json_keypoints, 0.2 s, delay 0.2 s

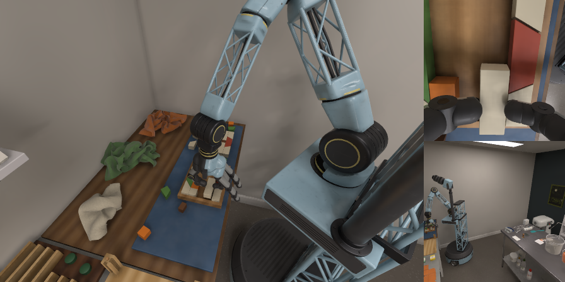R 351 298 64, -3 -3 -100, -82 -57 4, 21, tips 0 -24 158, 30 108 169, 0 20 161, -30 109 169. Camera 16 606 687, 56 -51 -65, -66 -75 3
{"arm": {"points": [355.4, 301.2, 183.6, 368.3, 309.8, 62.8, 334.4, 286.0, 64.6], "thumb": [0.0, -24.5, 158.2], "index": [30.3, 108.0, 169.4], "middle": [0.0, 20.2, 160.6], "ring": [-30.3, 108.6, 169.1]}}

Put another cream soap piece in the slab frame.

{"arm": {"points": [352.6, 300.9, 169.5, 359.5, 305.2, 49.0, 337.7, 289.9, 50.2], "thumb": [0.0, -22.3, 156.9], "index": [30.3, 110.0, 168.4], "middle": [0.0, 16.2, 159.0], "ring": [-30.3, 109.2, 169.0]}}
